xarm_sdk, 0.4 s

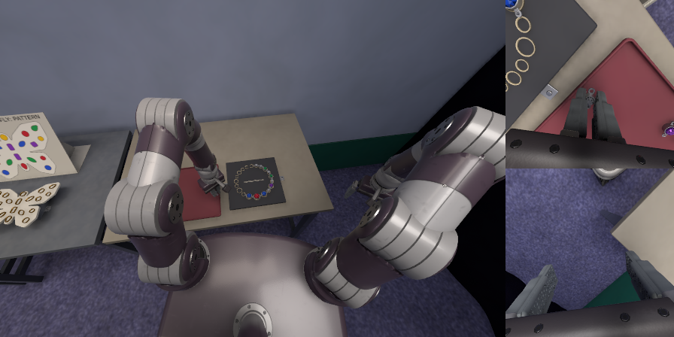R 327 -391 137, 0 0 -100, 43 91 0, 94. L 360 196 59, -1 1 -100, -71 70 2, 13. Base. Camera 13 4 791, 55 4 -83, 7 -100 0
right.set_servo_cartesian([326.7, -390.7, 137.4, 179.9, -0.2, 154.8])
right.set_gripper_position(850)
left.set_servo_cartesian([360.3, 195.7, 59.5, 179.0, -0.2, -134.7])
left.set_gripper_position(117)
base.move(0.0, 0.0, 0.0)

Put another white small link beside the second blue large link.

right.set_servo_cartesian([326.4, -391.2, 137.3, 179.8, -0.2, 154.8])
left.set_servo_cartesian([379.8, 100.8, 55.2, 179.4, 0.1, -123.2])
left.set_gripper_position(83)
